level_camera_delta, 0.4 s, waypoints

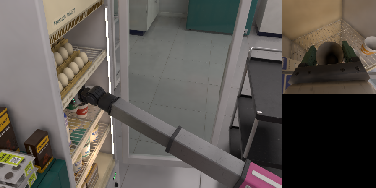R -330 756 1109, -79 34 52, 55 0 84, 71. Camera 1821, 1 56 83, 100 -2 0

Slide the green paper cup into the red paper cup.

R525497572500500500498
